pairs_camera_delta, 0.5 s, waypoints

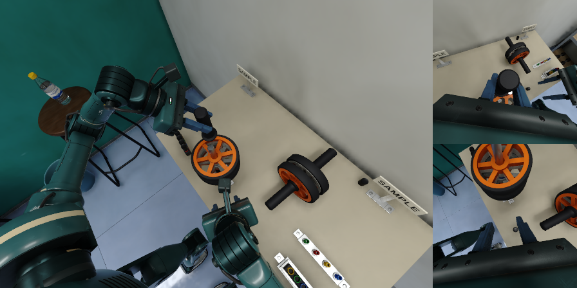R 27 160 538, -2 -3 100, 93 -37 1, 48. L -25 -55 501, 80 26 54, -1 90 -43, 31. Base. Camera 748, -16 -43 -89

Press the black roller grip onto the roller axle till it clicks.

R: position x=+0 y=+0 z=+0 rotation rx=+0.3 ry=-0.1 rz=-0.1 | L: position x=+6 y=+42 z=+18 rotation rx=-0.5 ry=-0.1 rz=-0.5 grip=-31 | base forward=+0 left=+0 turn_left=+0.0
